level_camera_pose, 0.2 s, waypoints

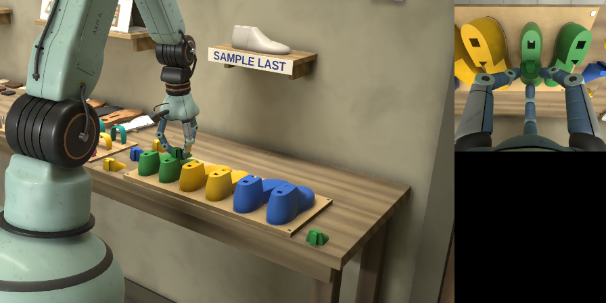R -97 474 1264, 6 100 7, -42 -4 90, 30, tips 0 -26 146, 22 13 146, -15 9 143. Base. Camera 552, 1 35 94, 100 -3 0
R476618566506600507458496590030t500500500i500500500m500500500 B500500500

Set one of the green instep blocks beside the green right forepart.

R476618566506600507457496590015t500507498i494493497
